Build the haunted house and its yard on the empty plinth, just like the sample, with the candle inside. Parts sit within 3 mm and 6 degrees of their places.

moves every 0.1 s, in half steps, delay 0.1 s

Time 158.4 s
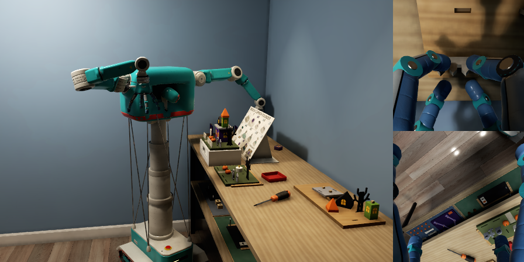C514 R439577668500600500594500534126t500427623i572500623m500572623r428500623e369541665 L616655883500600500418500557026t500520623i520500623m500480623r481500623e566548872

L500512502
hold
L500498500
R498498502
Lt500496500i496500500m500504500r504500500
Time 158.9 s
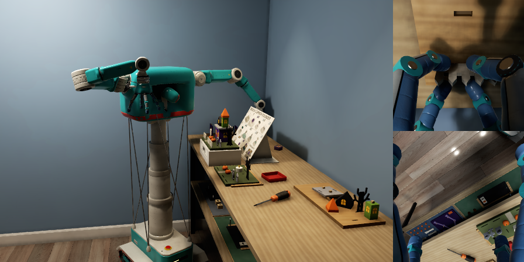C514 R439577668500600500594500534126t500427623i572500623m500572623r428500623e370541665 L616657883500600500418500557026t500520623i520500623m500480623r481500623e566552872

Lt500495500i495500500m500505500r505500500
Lt500495500i495500500m500505500r505500500
Lt500495500i495500500m500505500r505500500
Lt500495500i495500500m500505500r505500500
Lt500495500i495500500m500505500r505500500
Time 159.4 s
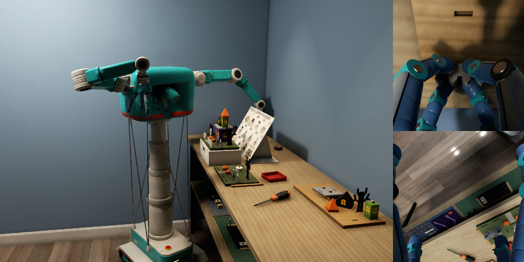C514 R439577668500600500594500534126t500427623i572500623m500572623r428500623e369541665 L616657883500600500418500557015t500513623i514500623m500486623r486500623e566552872

Lt500495500i494500500m500506500r506500500
Lt500495500i494500500m500506500r506500500
Lt500500499i496500499m500501499r501500499
Lt500496497i493500496m500507496r507500496
Lt500492495i488500492m500512492r513500492
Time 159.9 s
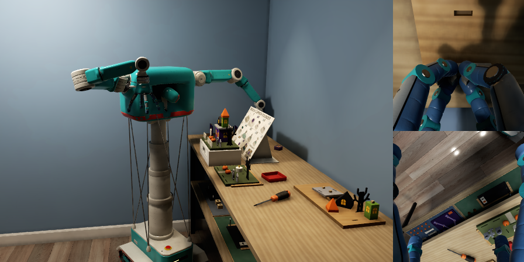C514 R439577668500600500594500534126t500427623i572500623m500572623r428500623e369541665 L616657883500600500418500557008t500510624i510500624m500489624r489500624e566552872

Lt500489494i485500490m500516490r516500490
L500494500i486500491m500515491
L500474500m500514492
L502450496i487500492r514500492
L510426479
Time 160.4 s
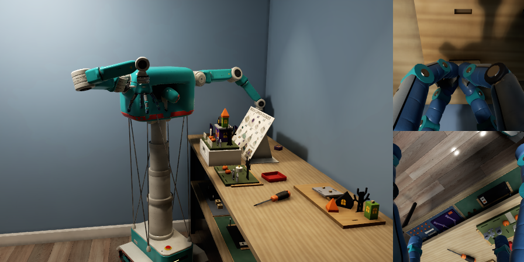C514 R439577668500600500594500534126t500427623i572500623m500572623r428500623e369541665 L617654883500600500418500557004t500508623i508500623m500491622r491500623e566550872

L517410458
L523400438
L525398426
L523398420
L517398419
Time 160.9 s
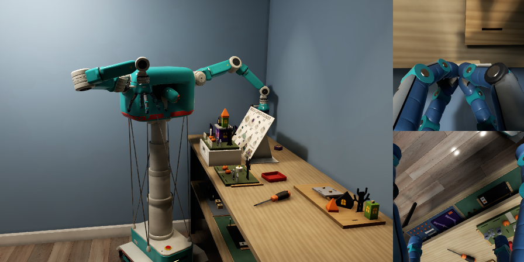C514 R439577668500600500594500534126t500427623i572500623m500572623r428500623e369541665 L622629868500600500418500557004t500508623i508500623m500491622r491500623e564533870

L512402413
L509408408
L503414402
L496418399
L488418398
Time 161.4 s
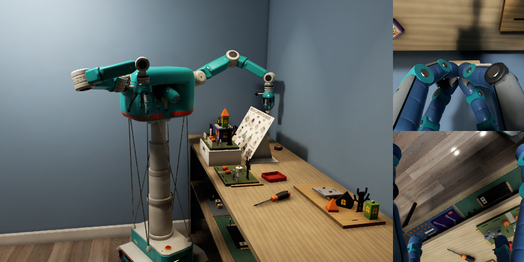C514 R439577668500600500594500534126t500427623i572500623m500572623r428500623e369541665 L624604843500600501418500557004t500508623i508500623m500491622r491500623e562523868

L482420399
L474426398
L468436398
L456456392
L444478389
